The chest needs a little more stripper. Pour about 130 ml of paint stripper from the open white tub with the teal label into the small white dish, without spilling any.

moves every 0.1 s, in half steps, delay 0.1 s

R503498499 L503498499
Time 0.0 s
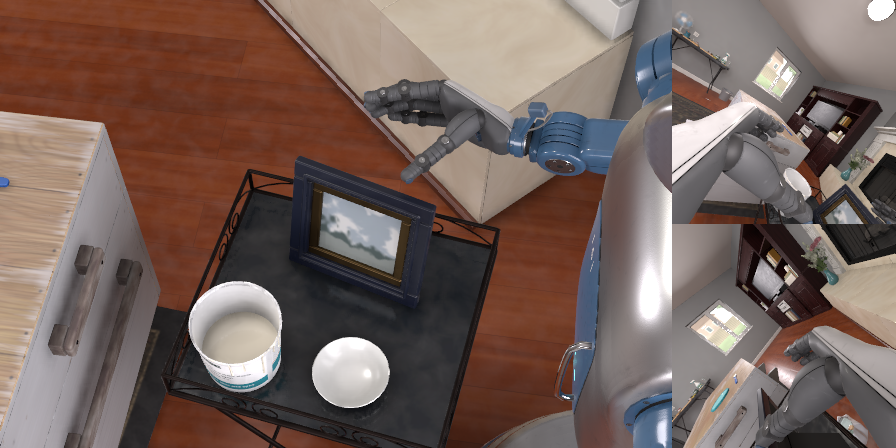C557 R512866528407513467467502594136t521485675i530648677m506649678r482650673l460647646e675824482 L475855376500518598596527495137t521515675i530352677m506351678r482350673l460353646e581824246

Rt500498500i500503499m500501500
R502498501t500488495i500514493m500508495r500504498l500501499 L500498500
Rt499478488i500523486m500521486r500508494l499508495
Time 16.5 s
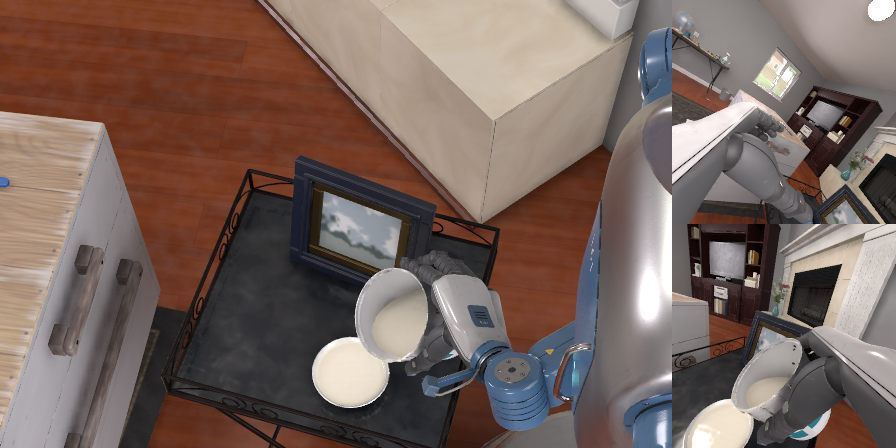C557 R518893459451581531502466594136t520488676i530652675m505640678r482638673l461637651e645848467 L475855376500518598596527495137t521515675i530352677m506351678r482350673l460353646e581824246

R482492503488500530500e500496523
R476494504488500530500e497498520
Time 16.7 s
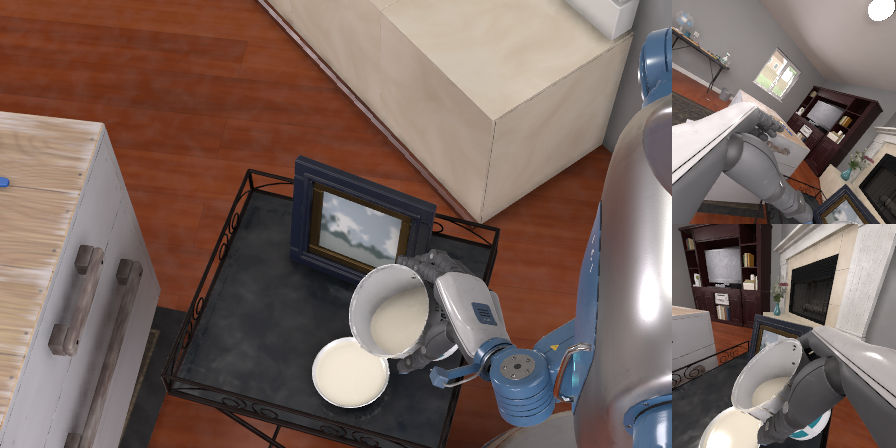C557 R516892459441576527506471595136t520488676i530652675m505640678r482638673l461637651e646847470 L474856376500518598596527495137t521515675i530352677m506351678r482350673l460353646e581824245

R467498503488498530500e491500518
R457500504488496528500e483504520
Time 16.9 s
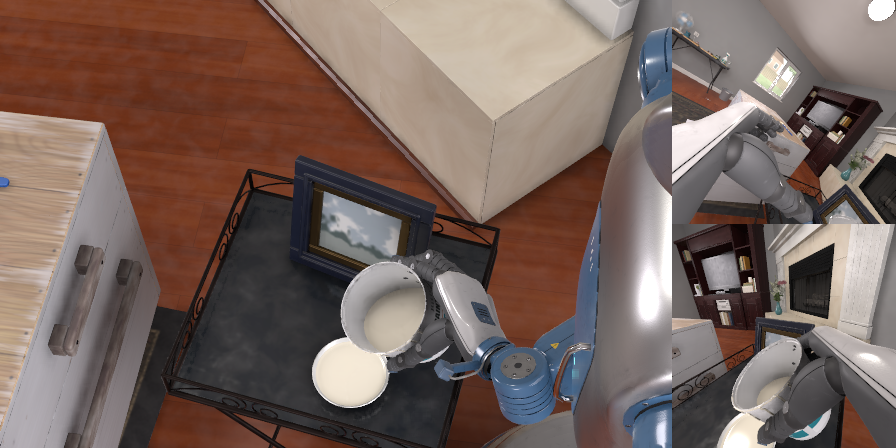C557 R512892459433570524509476597136t520488676i530652675m505640678r482638673l461637651e646847472 L474855376500518598596527495137t521515675i530352677m506351678r482350673l460353646e580824245

R441500504488494528500e469508523
R427500504487490525500r500496500e458512526
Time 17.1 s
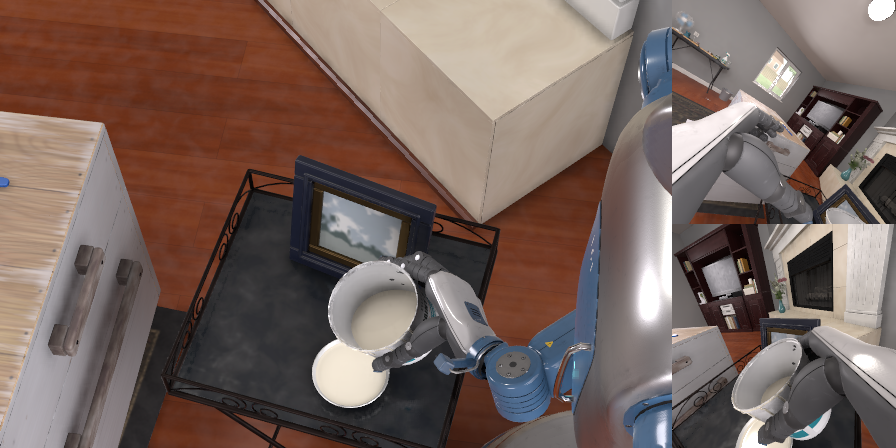C557 R506892460425563520510481598136t519488676i530652675m505640678r482638673l461637651e644847474 L474855376500518598596527495137t521515675i530352677m506351678r482350673l460353646e581824245

R422504504488488519500e453514527
R420504505491486515500
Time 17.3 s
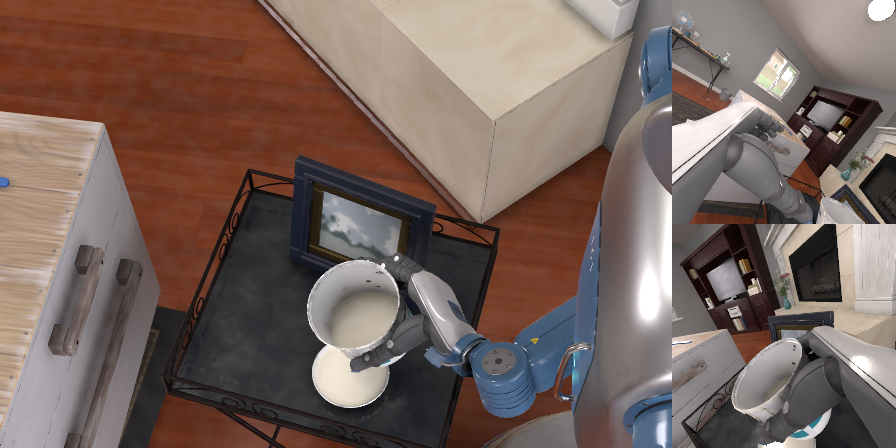C557 R497892460419557514508487599136t519488676i530652675m505640678r482638673l461637651e640849477 L474855376500518598596527495137t521515675i530352677m506351678r482350673l460353646e581823246

R419504506493484512500
R417504505494484510500
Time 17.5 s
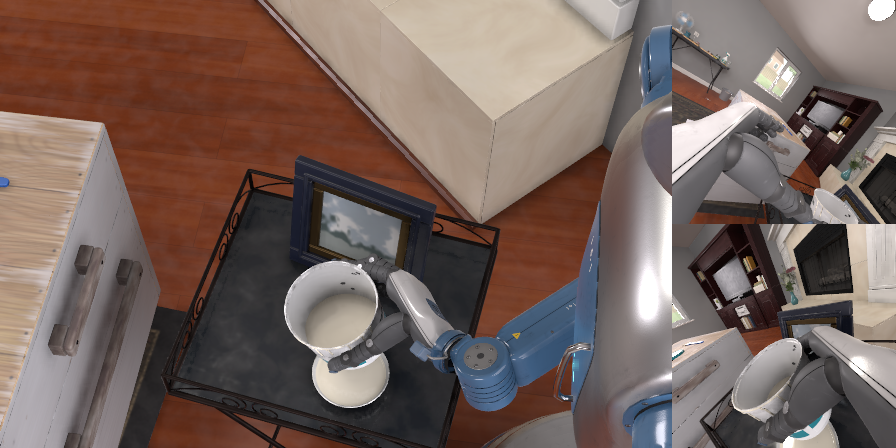C557 R487893460415552508503491599136t519488676i530652675m505640678r482638672l461637651e634850480 L474855376500518598596527495137t521515675i530352677m506351678r482350673l460353646e581824246

R418504504493484507500e441510527
R418506504494484506500e439510531
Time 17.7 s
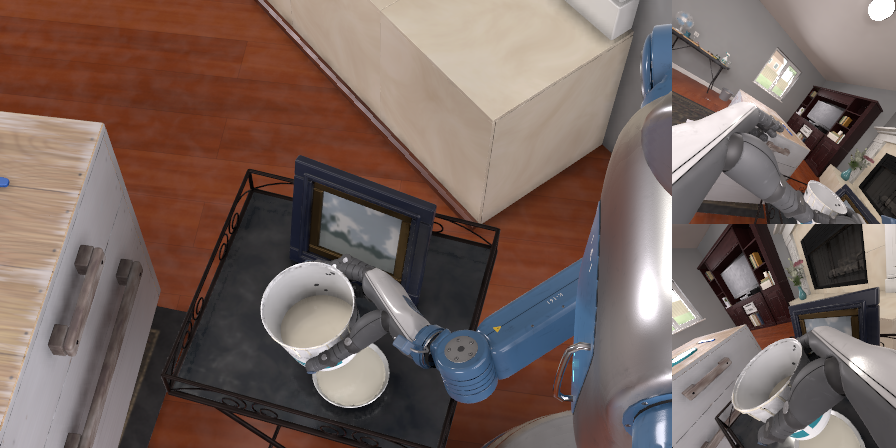C557 R478894460413549502498493600136t519488676i530652675m505640678r482638672l461637651e628852482 L474855376500518598596527495137t521515675i530352677m506351678r482350673l460353646e581823245

R417506505494484506500t504533506e438508528
R419506506496484507500e440506524
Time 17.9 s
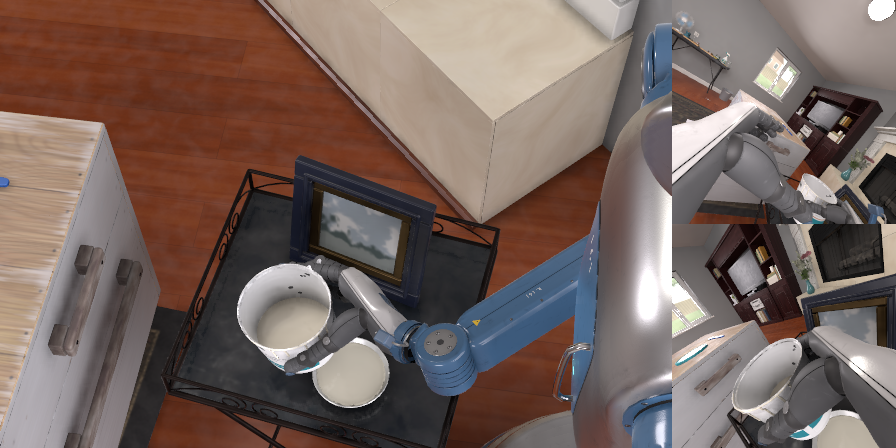C557 R468895460412546495492495600136t519488676i530652675m505640678r482638672l461637651e622853486 L474855376500518598596527495137t521515675i530352677m506351678r482350673l460353646e581823245

R423508507496484507500e441502523
R431518505494484506500e447502521
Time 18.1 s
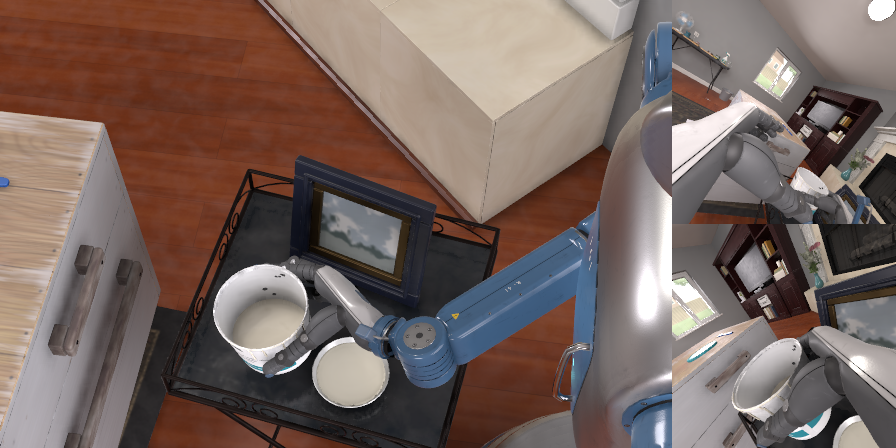C557 R459896460410543489487496599136t520486676i530653675m504640678r482638672l461637651e615853488 L474855376500518598596527495137t521515675i530352677m506351678r482350673l460353646e581824245

R450528505495486504500e460500515
R474536505498490503500e475500510
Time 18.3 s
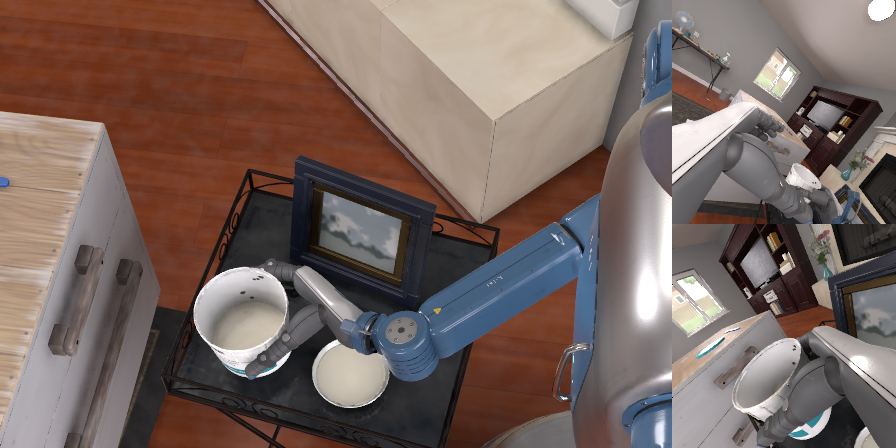C557 R452898460410541483481499598136t520486676i530653675m504640678r482638672l461637651e609854490 L474856376500518598596527495137t521515675i530352677m506351678r482350673l460353646e581823245

R491534504499494502500e484500507
R499530502499496502500
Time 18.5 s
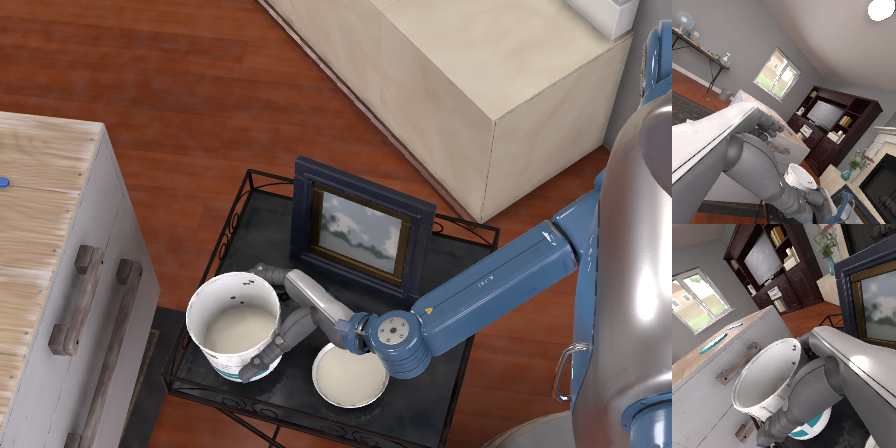C557 R449903460410539480478499597136t520486676i530653675m504640678r482638672l461637651e606854492 L474855376500518598596527495137t521515675i530352677m506351678r482350673l460353646e581823245

R502522501499496502500
R503518502
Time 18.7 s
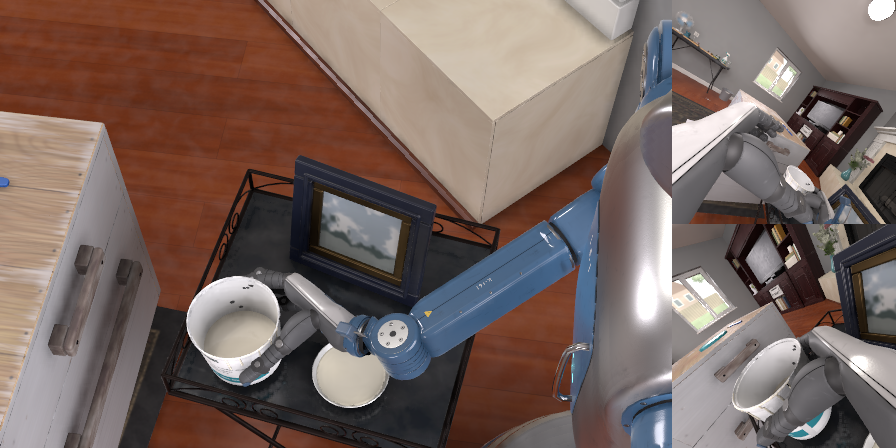C557 R449906460410538478476499597136t520486676i530653675m504640678r482638672l461637651e605854492 L474855376500518598596527495137t521515675i530352677m506351678r482350673l460353646e581824245

R503512502500498500500
R503510499500498500500
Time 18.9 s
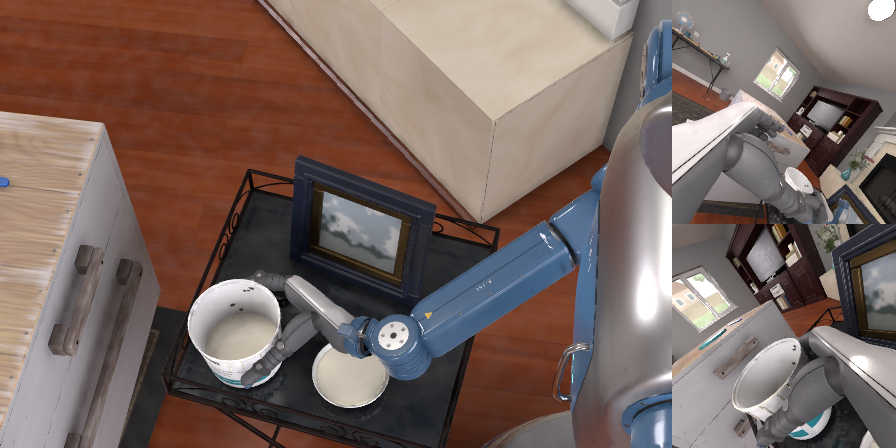C557 R449908460410538477475500597136t520486676i530653675m504640678r482638672l461637651e605854492 L474855376500518598596527495137t521515675i530352677m506351678r482350673l460353646e581824245

R502506501e502502489
R502502501e507504485
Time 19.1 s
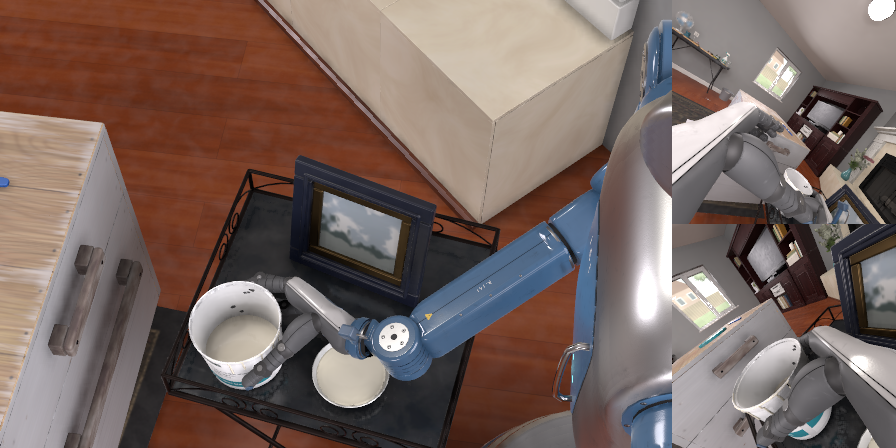C557 R449909460410538477475500597136t520486676i530653675m504640678r482638672l461637651e605854492 L474855376500518598596527495137t521515675i530352677m506351678r482350673l460353646e581824245

Re504502490
Rt501536506
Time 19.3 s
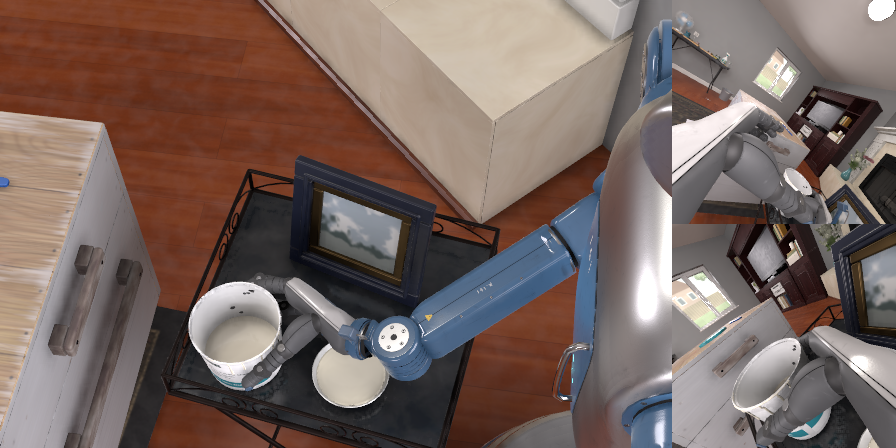C557 R449910460410537476474500597136t521486676i530653675m505640678r482638672l461637651e606854490 L475855376500518598596527495137t521515675i530352677m506351678r482350673l460353646e581823245

hold
hold
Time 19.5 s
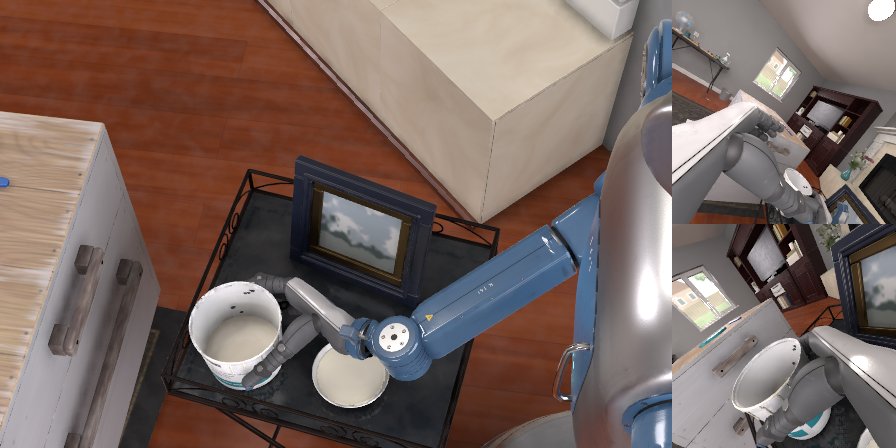C557 R449910460410537476474500597136t521487676i530653675m505640678r482638672l461637651e606854490 L474855376500518598596527495137t521515675i530352677m506351678r482350673l460353646e581823245

R500500500t500517504i500489504m501494500r500498500l500501500
Rt500499500i500499500m500499500r500499500l500501500
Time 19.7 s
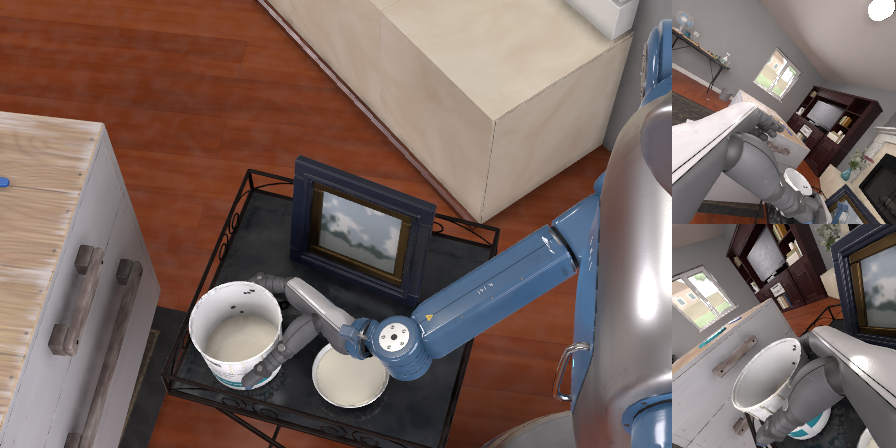C557 R449910460410537476475500597136t521487676i530653675m505641678r482638672l461637651e606854490 L474855376500518598596527495137t521515675i530352677m506351678r482350673l460353646e581823245

Rt500499500i500499500m500501500r500501500
Rt501502500i500498500
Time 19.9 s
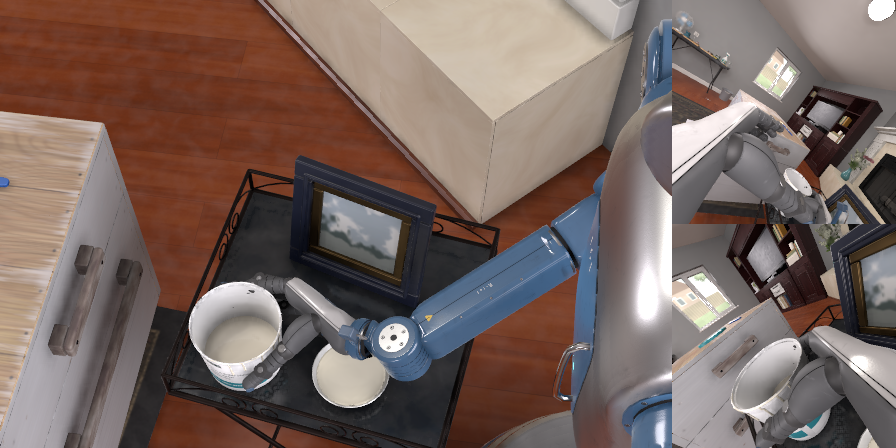C557 R449910460410537477475500597136t520481674i530657674m505641678r482638672l461638651e606854490 L474855376500518598596527495137t521515675i530352677m506351678r482350673l460353646e581823245

R503498499t501505501i500500499m500502500r500502500l500502499
Rt501506502i500503498m500502500r500502500
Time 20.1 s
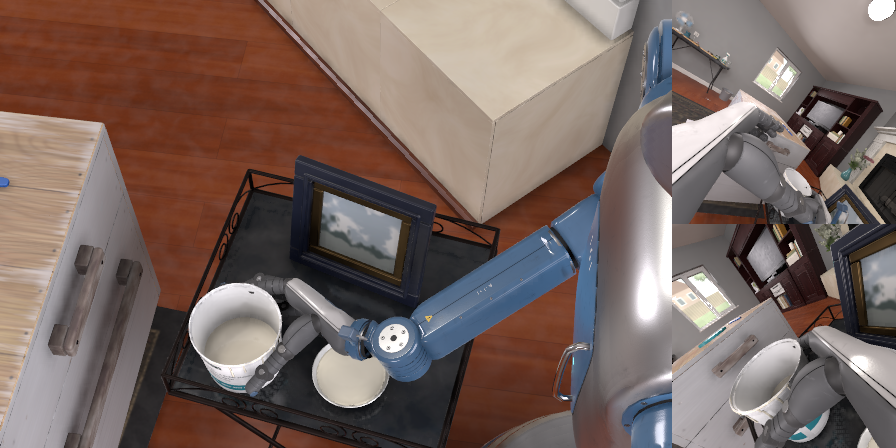C557 R449910460410537477475500597136t519476672i530656674m505641678r482639672l461636651e606854490 L474855376500518598596527495137t521515675i530352677m506351678r482350673l460353646e581823245

Rt501504500i500504497m500505500r500505500l499506497
Rt502498497i501506495m500512497r500509500l499510495
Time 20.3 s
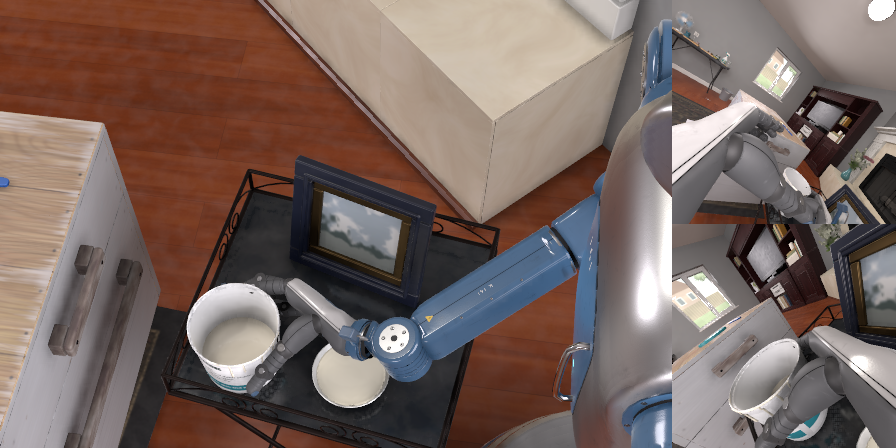C557 R449910460410537476475500597136t519476671i529657673m505643678r482640672l462637651e606854490 L474855376500518598596527495137t521515675i530352677m506351678r482350673l460353646e581823245

Rt502496495i501506494m501514495r500514497l500509495
Rt502494495i501508492r500513495l499512493
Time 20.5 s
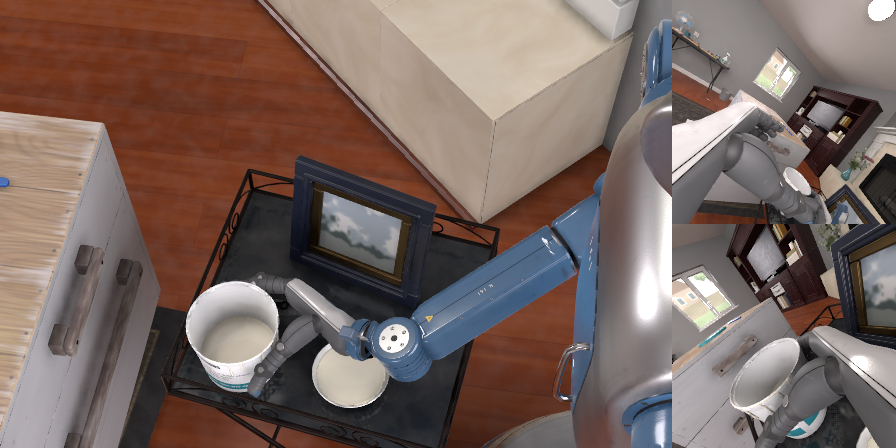C557 R449910460410537476474500597136t520474669i530660671m505651676r482647672l461643648e606854490 L474855376500518598596527495137t521515675i530352677m506351678r482350673l460353646e581823245

Rt502493496i500500499r500509496l500509495
Rt500496497i500496503
